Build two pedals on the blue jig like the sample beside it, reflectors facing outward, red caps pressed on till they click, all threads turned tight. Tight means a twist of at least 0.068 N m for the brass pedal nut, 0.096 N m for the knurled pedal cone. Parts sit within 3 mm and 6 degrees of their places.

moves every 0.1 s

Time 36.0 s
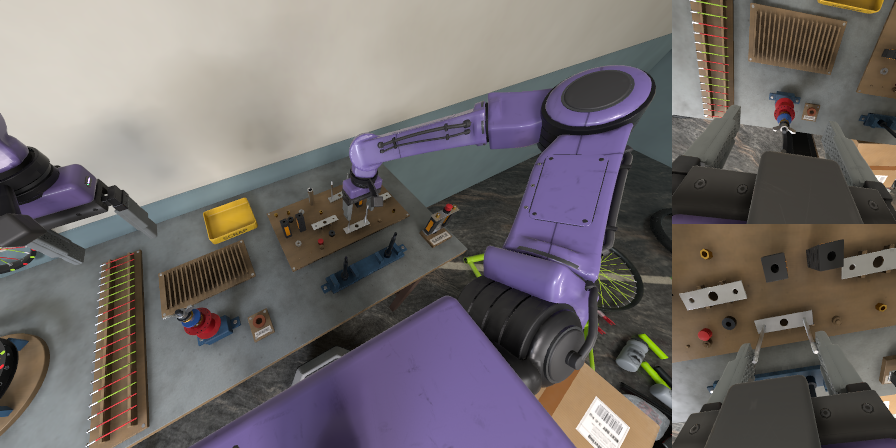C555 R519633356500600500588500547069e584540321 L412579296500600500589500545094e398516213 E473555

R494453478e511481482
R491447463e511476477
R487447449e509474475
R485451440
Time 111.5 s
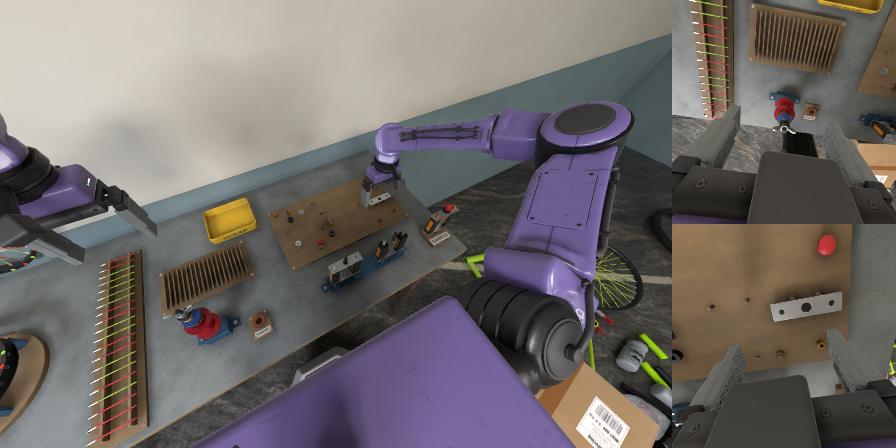C555 R538640377500600499588501547094e591550322 L412580296500600500589500545094e398516213 E473555

R516524537
R508521521
R504517510e494509506
Re499508503
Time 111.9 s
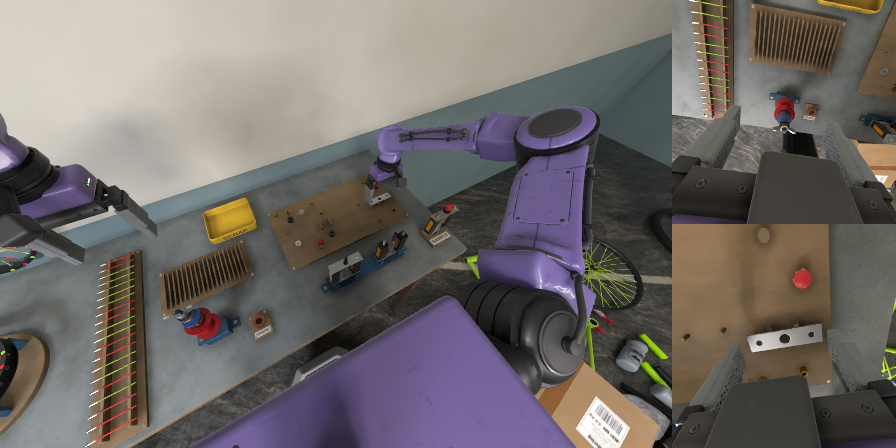C555 R541647384500600499588500547094e587554325 L412579296500600500589500545094e398516213 E473555

R500505501
hold
hold
hold
hold
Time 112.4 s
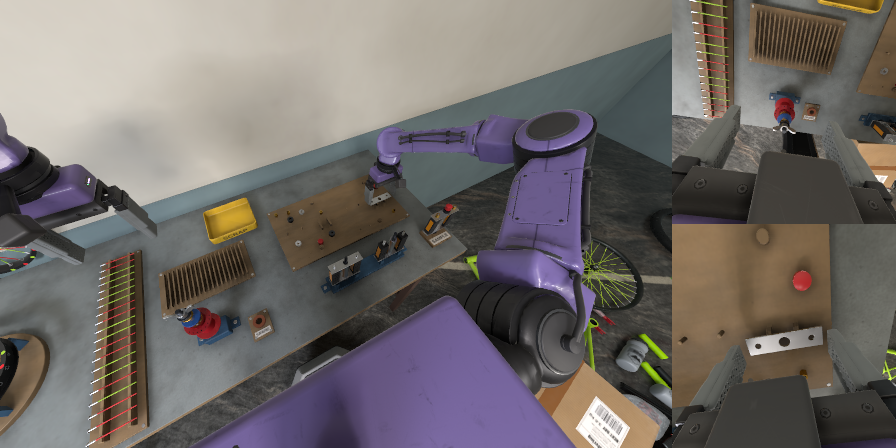C555 R541648384500600500588500547094e588555326 L412580296500600500589500545094e398516213 E473555

R500505500
R500510501
R500513501
R500512501
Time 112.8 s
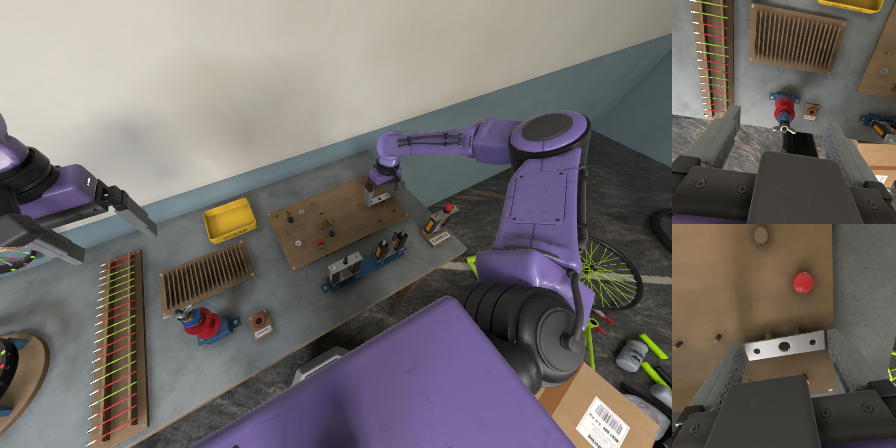C555 R541651385500600500588500547094e587556326 L412580296500600500589500545094e398516213 E473555

R500508500
hold
hold
hold
R500500500500500500487
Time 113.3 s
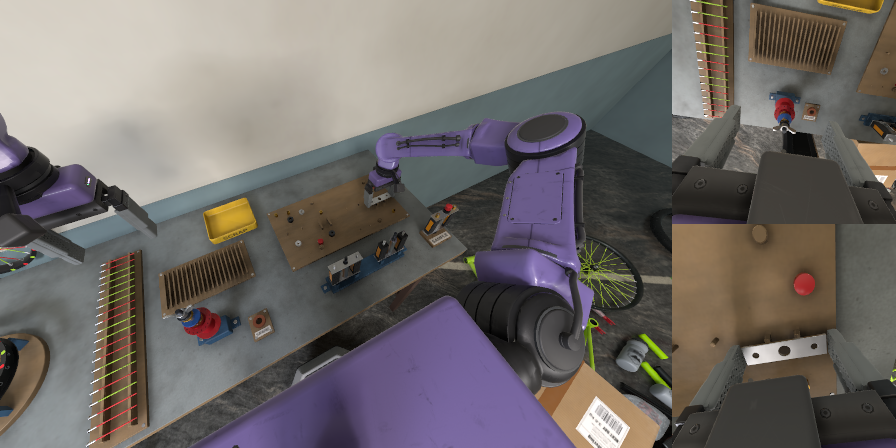C555 R541652385500600500588500547094e586557327 L412579296500600500589500545094e398516214 E473555

hold
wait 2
R500499499
R500490498
R500479493
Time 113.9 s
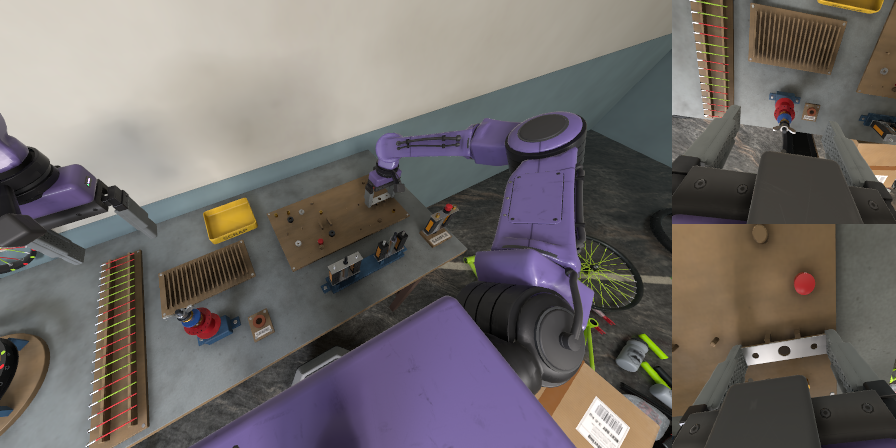C555 R541652384500600500588500547089e586557326 L412580296500600500589500545094e398516213 E473555

R500467480
R500461464
R500460450e539490470
R500462440e543498466
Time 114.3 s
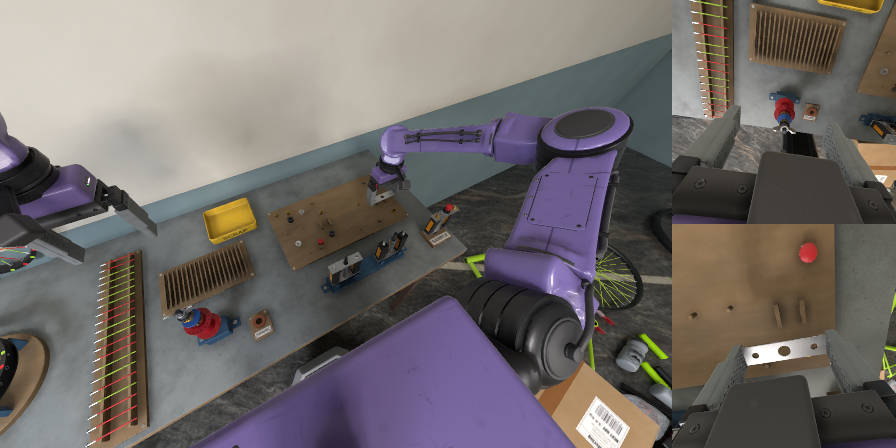C555 R541640376500600501588500547089e595552320 L412580296500600500589500545094e398516213 E473555

R499464435e544509465
R499465433
R498466431e541538466
R498466431e536555469
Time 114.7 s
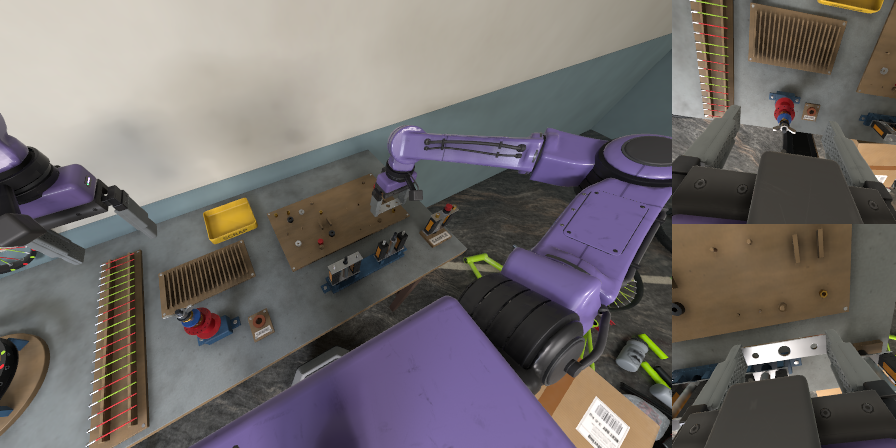C555 R541629355499600501588500547089e609557309 L412579296500600500589500545094e398516214 E473555

R498467433e527564474
R499470438e518555478 Le501499500
R501481449e512538482
R502493461
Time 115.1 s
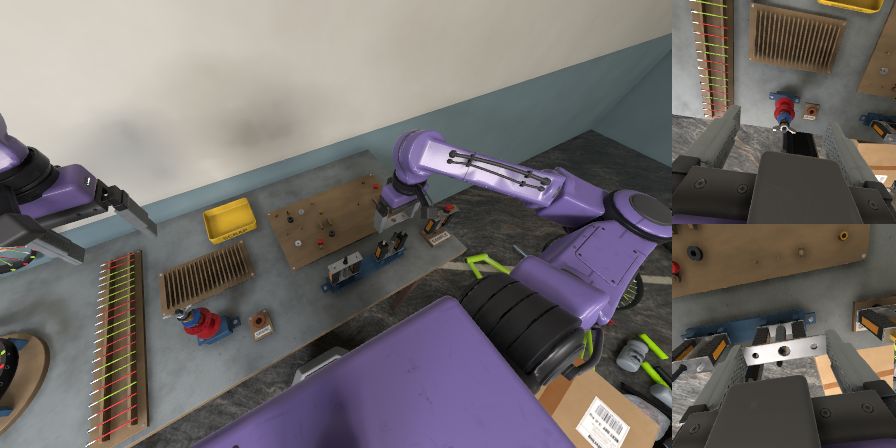C555 R540620335499600500588501548089e616575301 L412579296500600500589500545094e398516214 E473555

R502502476
R501507488
hold
hold
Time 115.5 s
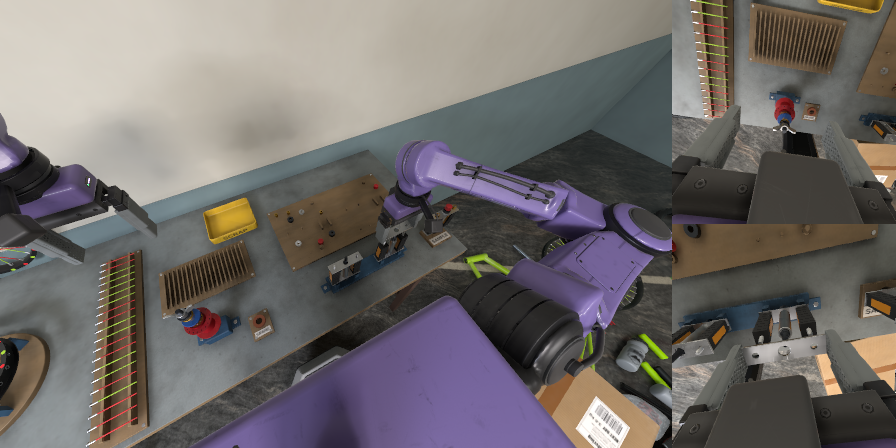C555 R540621329500600500588500547089e617579298 L412580296500600500589500545094e399516214 E473555

hold
hold
R501502499499500499500
R501504499498500499500
R501507499
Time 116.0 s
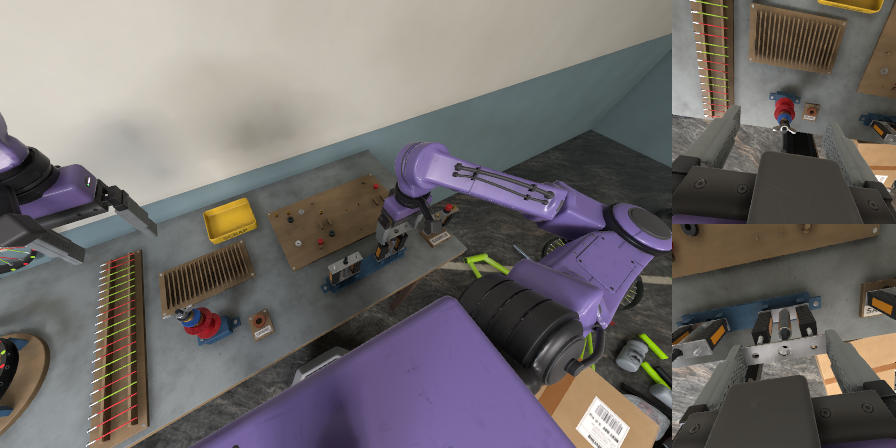C555 R541622329500600499588500547089e617579299 L412580296500600500589500545094e399516214 E473555

R501508500
hold
R500503500
hold
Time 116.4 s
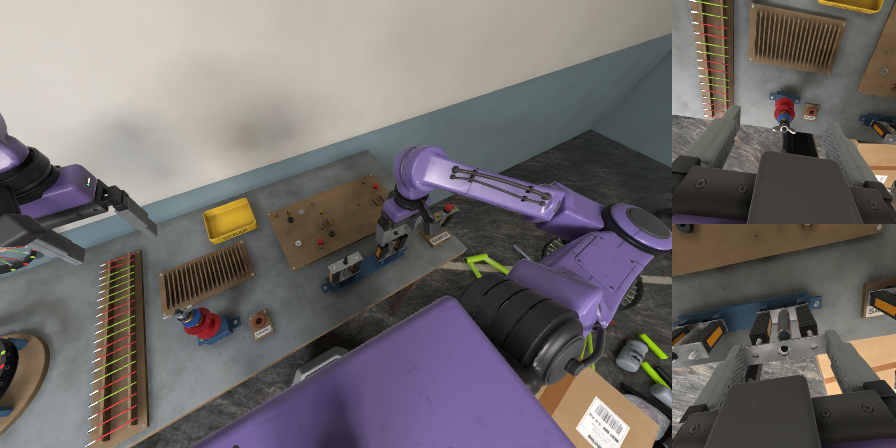C555 R541624329501600498588500547089e617579298 L412580296500600500589500545094e399516213 E473555

hold
hold
R500509500
R500517500
R500520500
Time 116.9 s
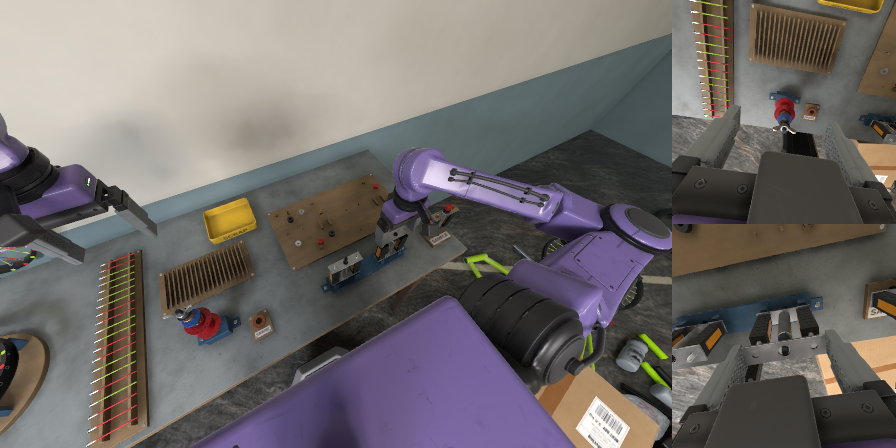C555 R541625329501600498588500547089e618579298 L412580296500600500589500545094e399516213 E473555

R500517500
R500511500
R500506499
hold
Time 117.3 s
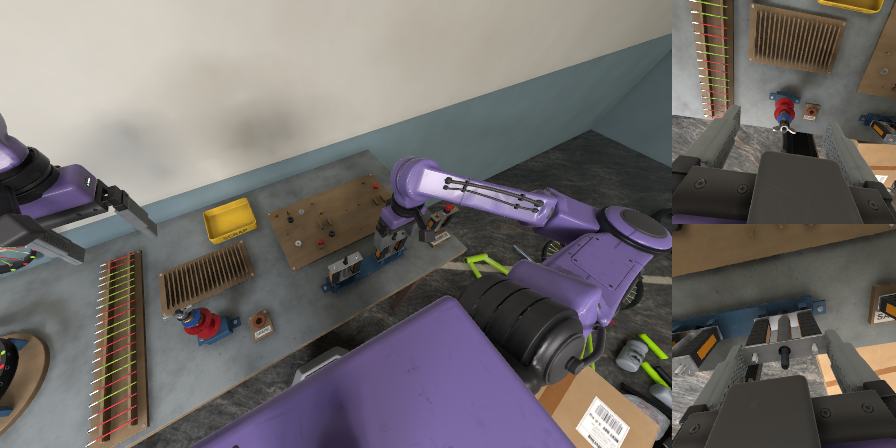C555 R541630329501600498588500547089e618580298 L412580296500600500589500545094e399516213 E473555

hold
hold
R500500499499500500510
hold
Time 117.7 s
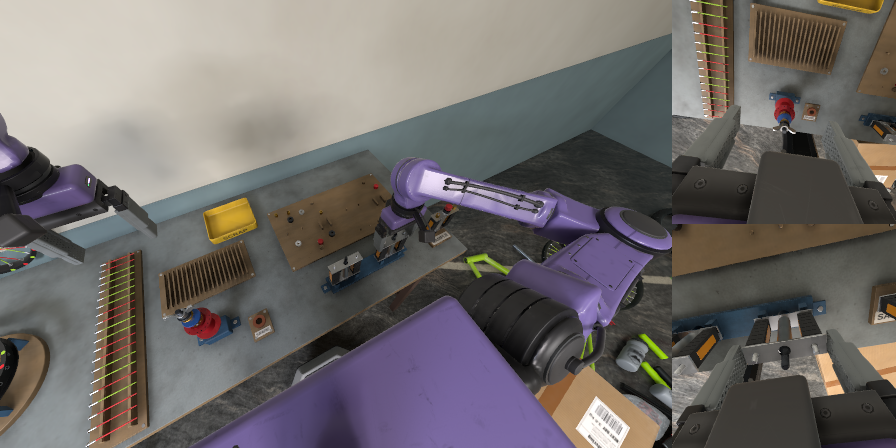C555 R541631329501600498588500547094e618580298 L412580296500600500589500545094e399516213 E473555

hold
R500500500
R500494501501500500500
R500482501502500501500
R500470504502496501500
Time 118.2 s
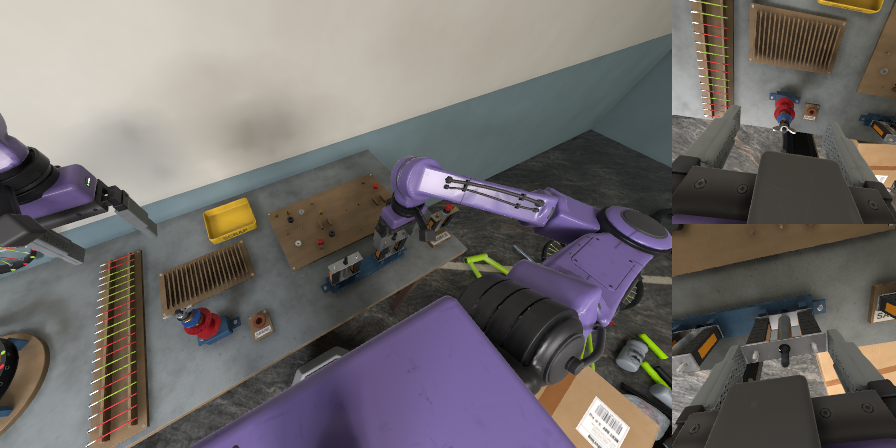C555 R541629329501600498588500547094e618580298 L412580296500600500589500545094e399516213 E473555

R502461509502488501500
R506467523501479501500
R510483540500470500500
R514501556500464500500
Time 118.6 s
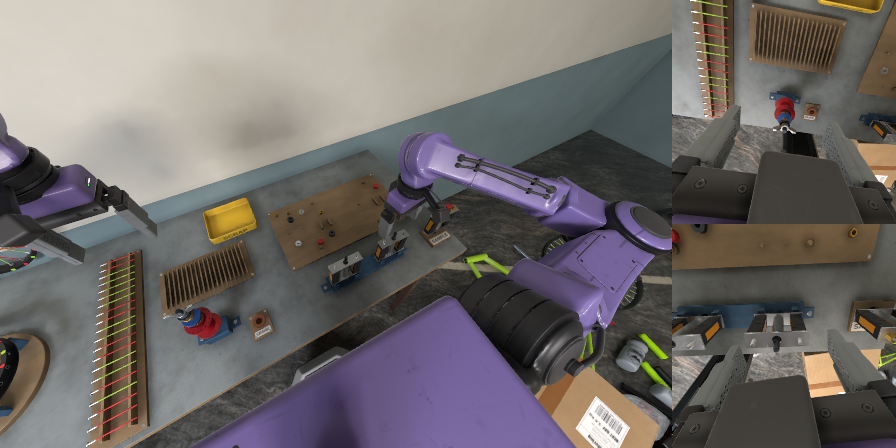C555 R542619335500600500578500563094e617577300 L412580296500600500589500545094e399516214 E473555

R517515567500459500500
R520523573500456500500
R521527574501455500500
R519534568502455500500
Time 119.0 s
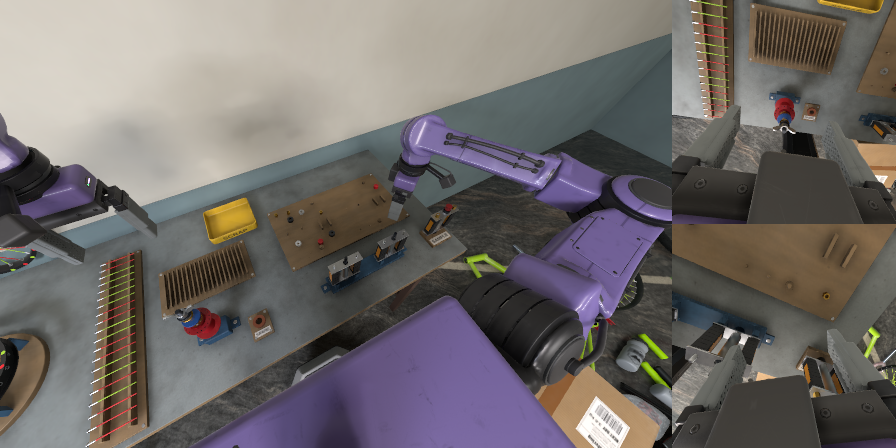C555 R548624356500600498541502591094e613567305 L412580296500600500589500545094e398516213 E473555

R515545556502456501500
R511552540502459501500
R507553523502465501500
R503545510502474500500
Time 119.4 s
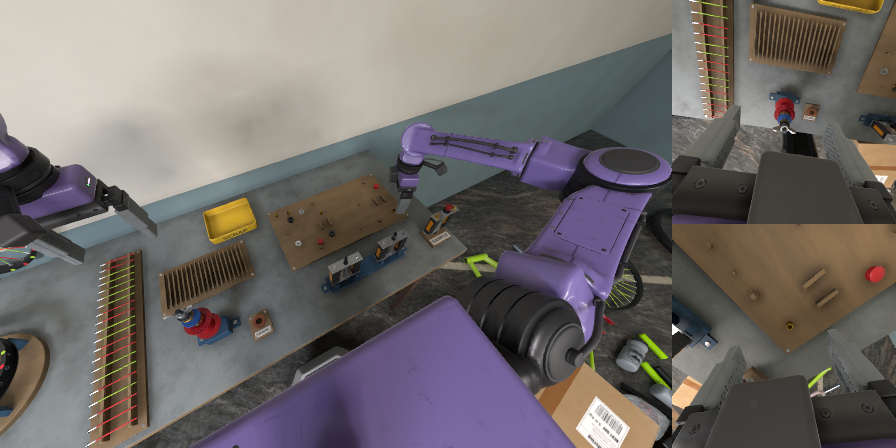C555 R552639371499600499497501600094e607562312 L412580296500600500589500545094e399516213 E473555

R501533503
R500520500501493500500
hold
hold
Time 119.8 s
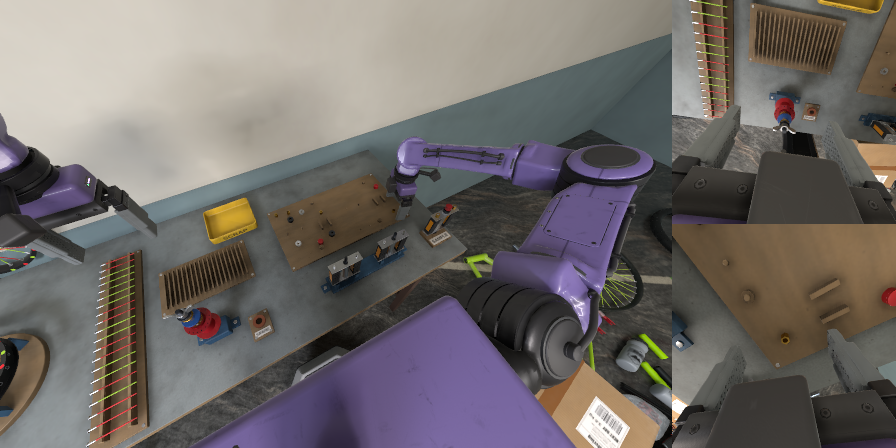C555 R552647372500600500484500599094e605562314 L412580296500600500589500545094e399516213 E473555

hold
hold
hold
R501508500500500500460
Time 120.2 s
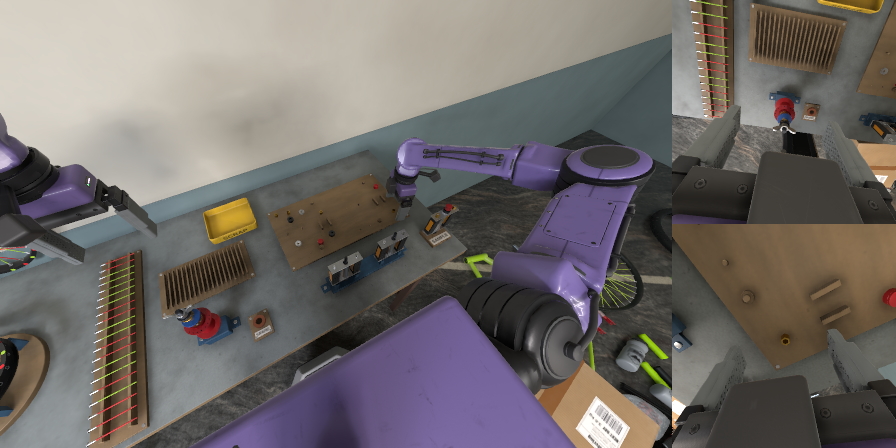C555 R552648372500600500484500599094e605562314 L412580296500600500589500545094e398516213 E473555

R501514501500499500460
R501518501500499500460
R500516501500500500464
R500511500
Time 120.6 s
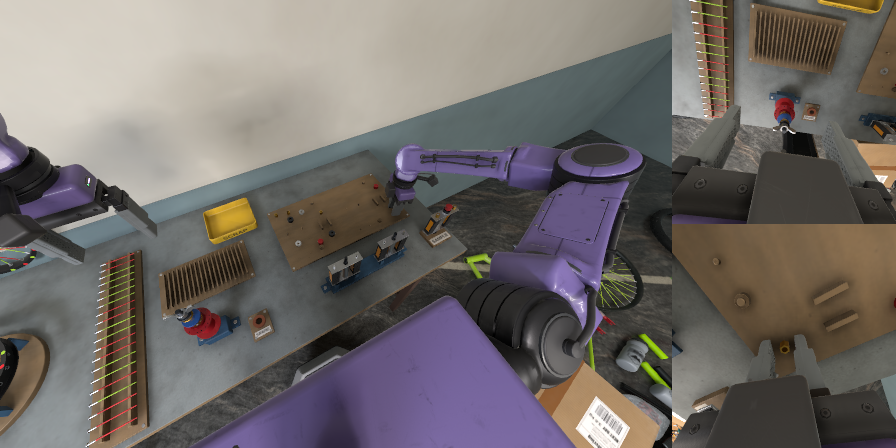C555 R552653372500600500483500599020e604563316 L412580296500600500589500545094e399516213 E473555

hold
hold
hold
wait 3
R500500500500500500480
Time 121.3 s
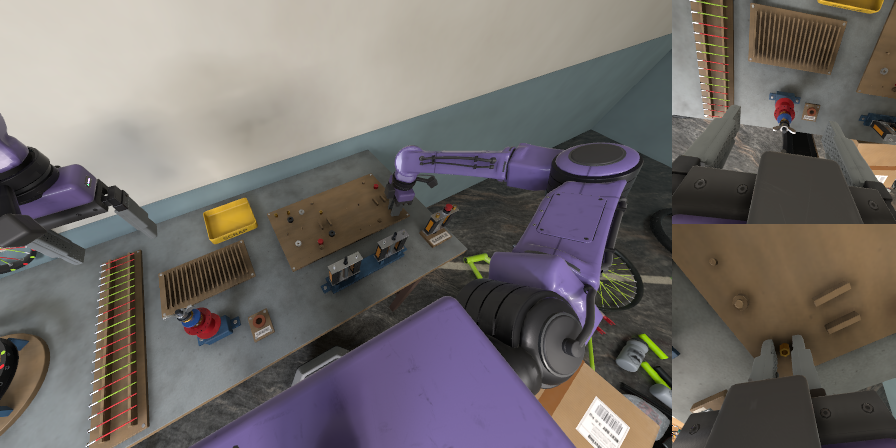C555 R552654372500600500484500599020e603563316 L412580296500600500589500545094e399516213 E473555

hold
hold
hold
R500494499
R499484498e507503494
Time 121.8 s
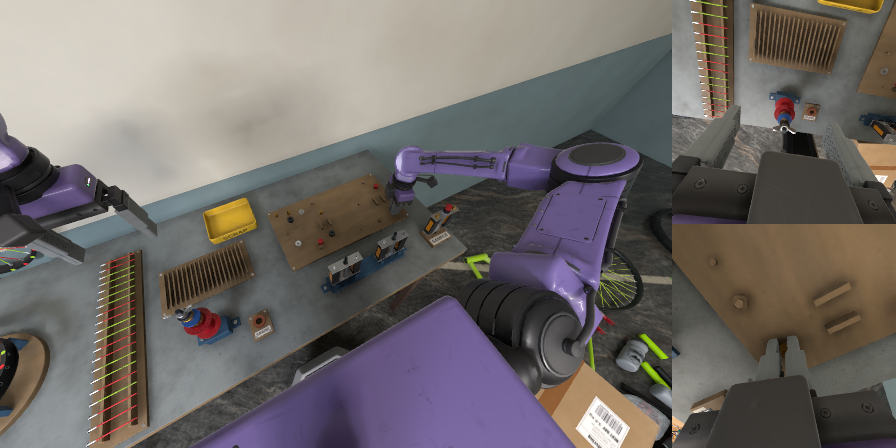C555 R552654372500600500484500599009e603563316 L412580296500600500589500545094e399516213 E473555

R495472493500492500500
R488462484500478500500
R480460475500462500500
R473464466500449500500
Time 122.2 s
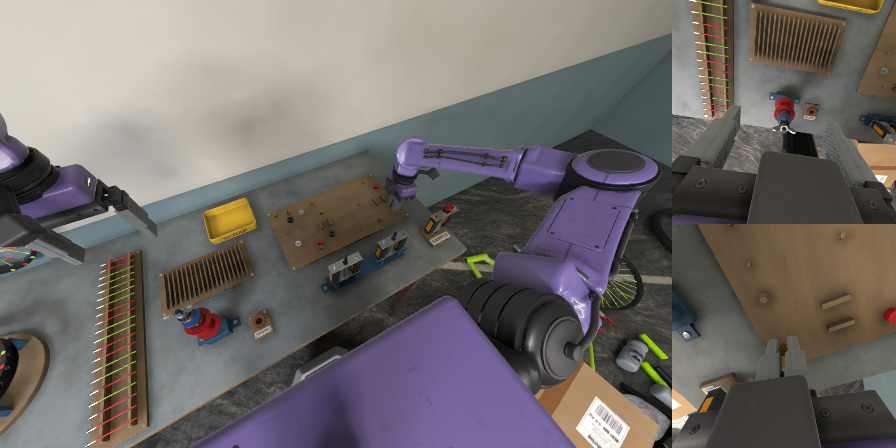C555 R550645369500600500471500596009e607563312 L412580296500600500589500545094e398516213 E473555

R468470460500441500500
R466476457500437500500
R465479455500436500500
R465481455499436500500
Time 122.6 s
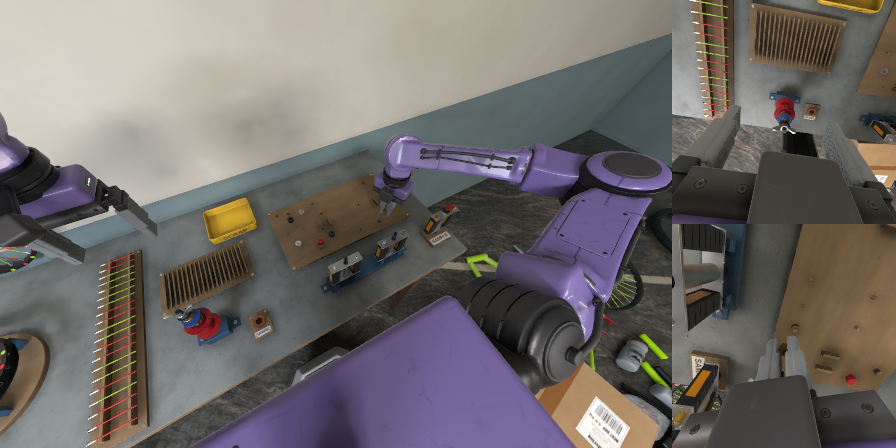C555 R539635355500600501415500552009e608563311 L412580296500600500589500545094e399516213 E473555

R464481454499436500500
R464481455499435500500e490491509
R464481454499435501500e487489510
R465482455499435501500
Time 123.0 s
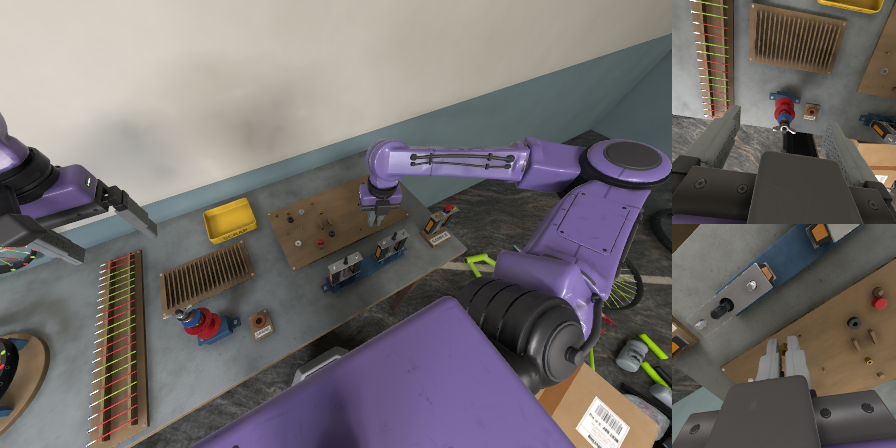C555 R529629343500600500400500493009e605559314 L412580296500600500589500545094e399516214 E473555

R465482454499435501500
R464482454500435501500
R464481454500435501500
R464481454499436501500e469481516
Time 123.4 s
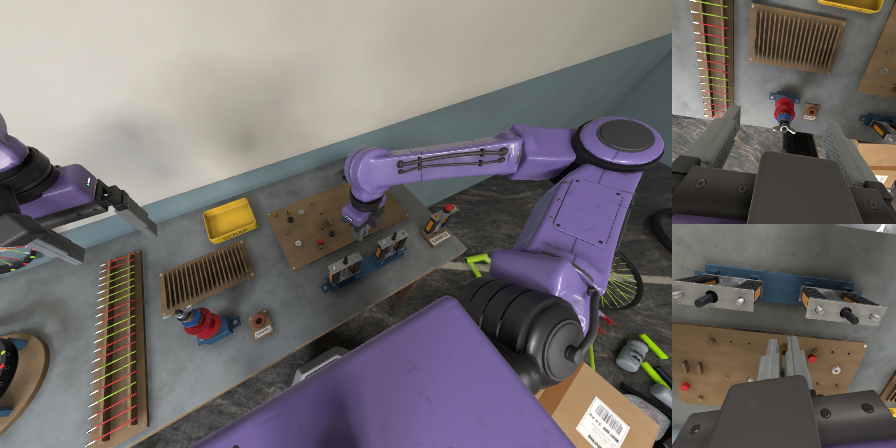C555 R516622327500600501437500423009e598553318 L412579296500600500589500545094e399516213 E473555

R464483455499436500500e465483518
R464486455499436500500
R468495459499441501500
R475507467499449501500
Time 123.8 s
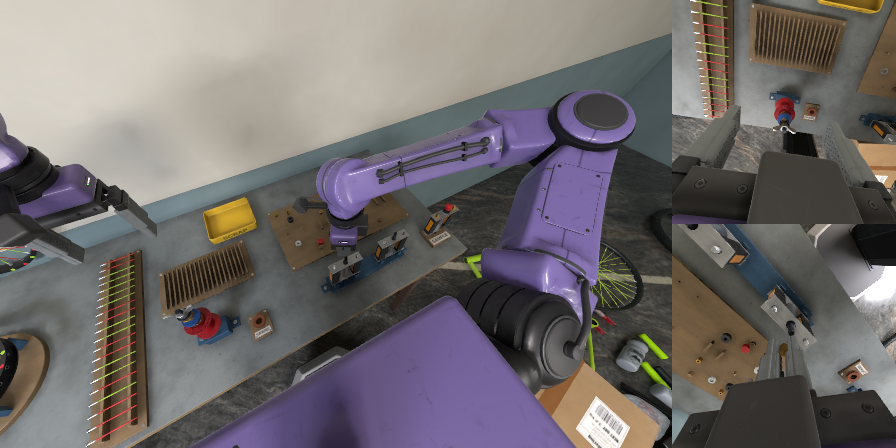C555 R505618313501600500502500400009e586547324 L412579296500600500589500545094e399516213 E473555

R483515479499463501500
R491517489499478501500
R496513496
hold
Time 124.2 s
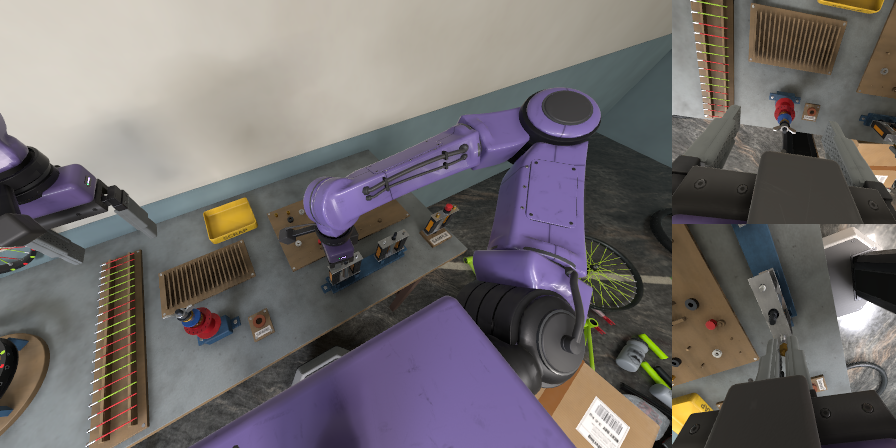C555 R500622307500600500533500406009e580549327 L412579296500600500589500545094e399516213 E473555

R500503499
hold
hold
hold
R500502502
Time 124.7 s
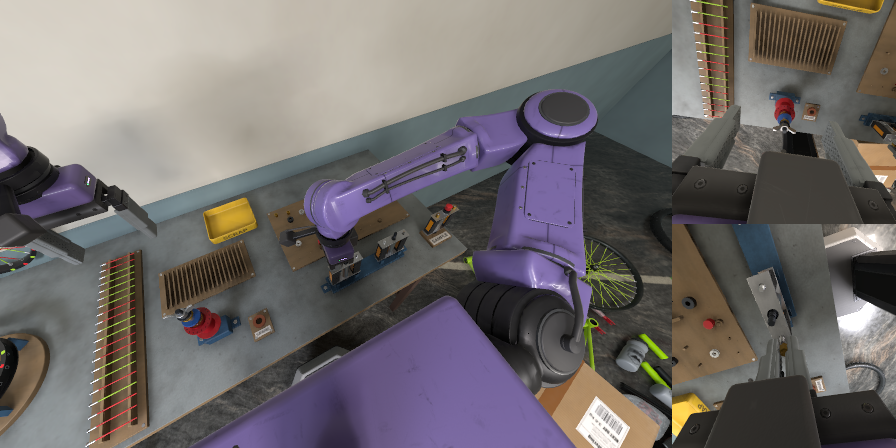C555 R500623307500600499534500406009e580549327 L412579296500600500589500545094e399516213 E473555

R500504503
R500507502
R500508501
hold
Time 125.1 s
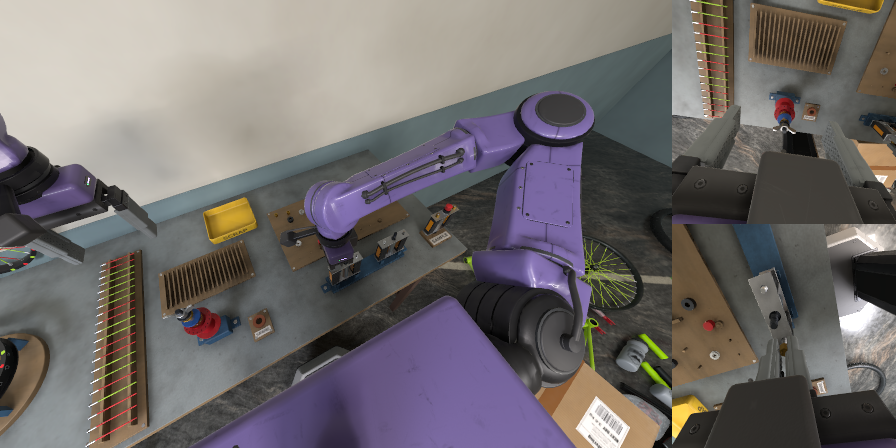C555 R500625308500600499534499406009e580550328 L412579296500600500589500545094e399516213 E473555

R500504500
hold
hold
R500500500
hold
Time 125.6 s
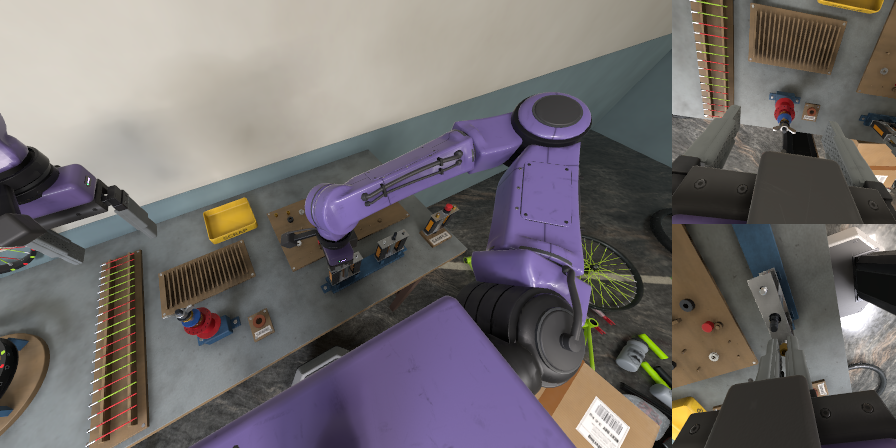C555 R500626308500600499534500406009e579550328 L412579296500600500589500545094e399516213 E473555

R500500500
R500503500
R500506500500503500500
R500506500500523500500e498498500
R500504500500546500500e497492498
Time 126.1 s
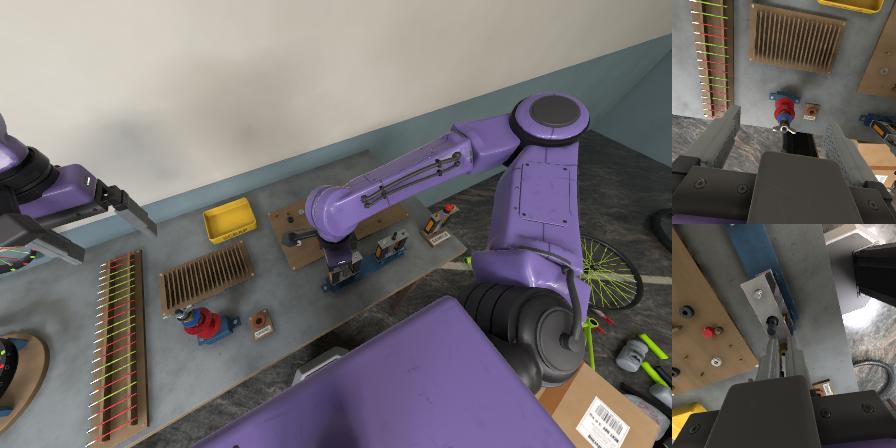C555 R500627308500600499523499403009e579550328 L412579296500600500589500545094e399516213 E473555

R500502500500564500500e496486496
R500502500500573499500
R500502500500576499500e494482495
R500502500500577499500
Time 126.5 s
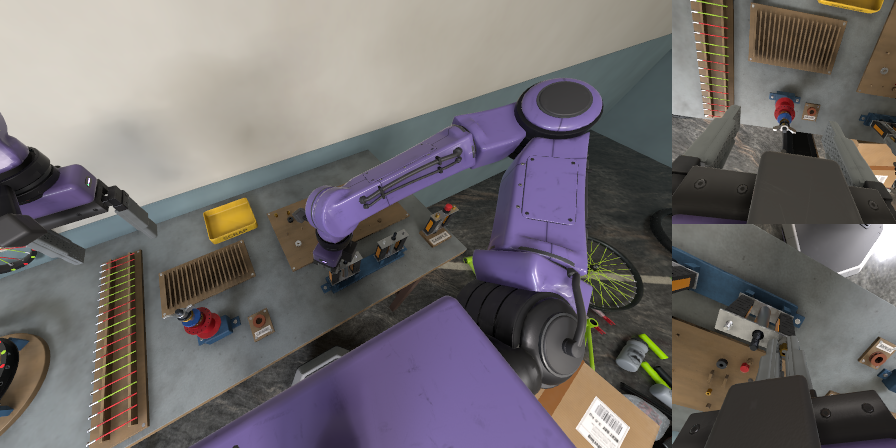C555 R500628308500600500448500415009e578545327 L412580296500600500589500545094e398516214 E473555

R500502500500577499500
R500502500500577500500
R500502500500577500500e491476490
R500502500500578500500
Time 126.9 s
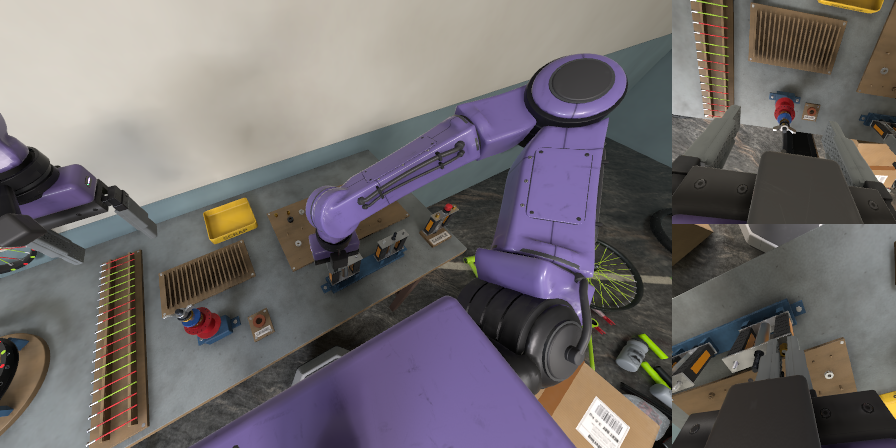C555 R500628308499600500402499482009e575538324 L412579296500600500589500545094e398516214 E473555

R500502500500578499500e488475488
R500502501499578499500
R500502501499578499500
R500502501500577500500e483471482
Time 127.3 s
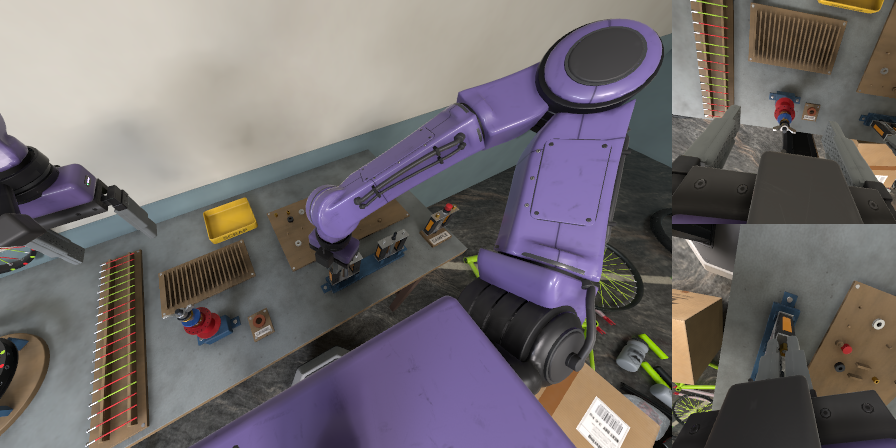C555 R500627308500600499422500562009e571529319 L412579296500600500589500545094e399516214 E473555

R500502501500577500500
R500502501500577499500e479470478
R500502501500578499500
R500502501500578499500e475471472
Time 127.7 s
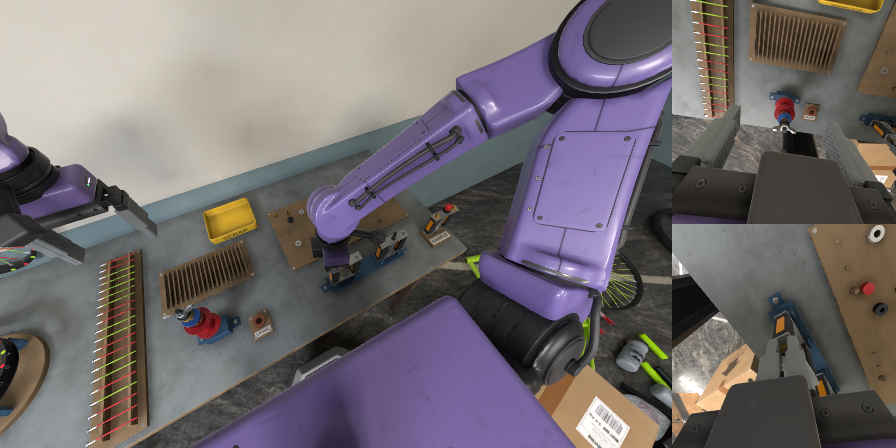C555 R500628308500600500495500600009e565520312 L412579296500600500589500545094e398516214 E473555

R500502501500578500500
R500502501500578500500
R500502501500578500500
R500502501500578499500e469479466
